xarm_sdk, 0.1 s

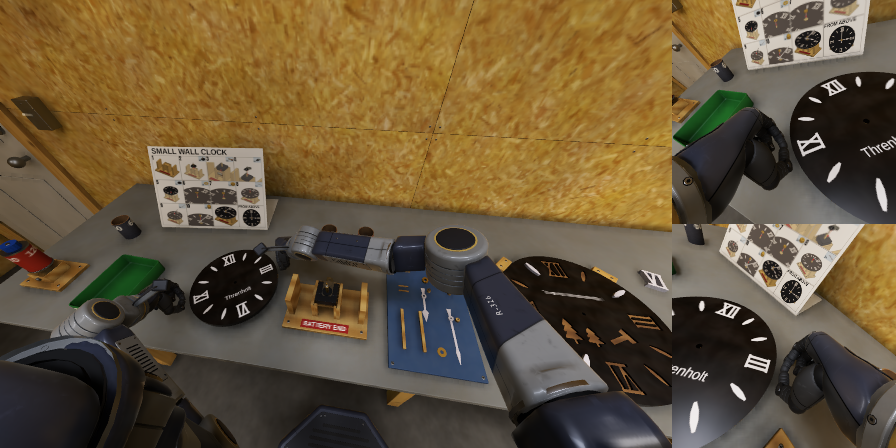R 500 250 42, -16 27 -95, 86 50 0, 0, tips 17 40 106, 19 51 108, 7 44 69, -10 41 61, -22 40 55. L 340 473 42, 19 -23 -95, -77 -64 0, 0, tips 17 -39 106, 19 -51 108, 6 -44 68, -10 -41 61, -21 -40 55. Base. Camera 114 14 635, 70 10 -70, 15 -99 0
right.set_servo_cartesian([499.9, 250.3, 42.2, -180.0, -17.9, 120.2])
right.set_gripper_position(0)
right.move_thumb(17.4, 39.5, 106.2)
right.move_index(19.3, 51.1, 107.8)
right.move_middle(6.7, 43.6, 68.7)
right.move_ring(-9.9, 41.2, 60.7)
right.move_little(-21.5, 39.9, 55.0)
left.set_servo_cartesian([340.3, 473.2, 41.8, 179.9, -17.7, -49.9])
left.set_gripper_position(0)
left.move_thumb(17.2, -39.3, 106.1)
left.move_index(19.2, -51.0, 107.8)
left.move_middle(6.3, -43.8, 68.1)
left.move_ring(-9.5, -41.2, 60.7)
left.move_little(-21.2, -40.2, 55.2)
base.move(0.0, 0.0, 0.0)

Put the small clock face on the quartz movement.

right.set_servo_cartesian([500.1, 251.2, 21.3, -180.0, -17.9, 120.2])
right.move_thumb(18.1, 41.7, 105.1)
right.move_index(19.5, 48.9, 106.9)
right.move_middle(6.6, 43.5, 68.9)
right.move_ring(-10.0, 41.4, 60.5)
right.move_little(-21.0, 40.1, 55.7)
left.set_servo_cartesian([341.1, 475.2, 20.8, 179.8, -17.7, -49.8])
left.set_gripper_position(5)
left.move_thumb(18.2, -41.7, 105.7)
left.move_index(19.7, -49.8, 106.9)
left.move_middle(6.2, -43.8, 68.3)
left.move_ring(-9.6, -41.4, 60.6)
left.move_little(-20.9, -40.2, 55.2)
base.move(0.0, 0.1, 0.0)
